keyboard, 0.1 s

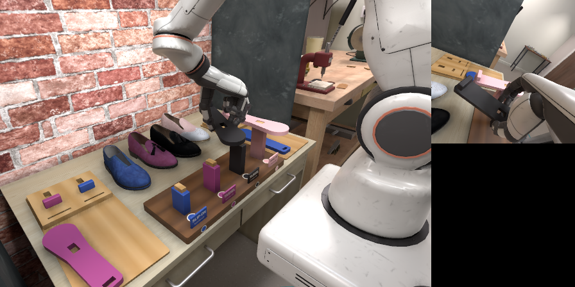R 23 312 705, 2 99 11, 89 -7 44, 50, tips 21 29 177, 34 100 178, 9 102 178, -15 61 79, -31 60 72. Base. Camera 495, 0 48 88, 100 0 0

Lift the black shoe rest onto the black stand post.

> d11 s4 q3 j1 x15
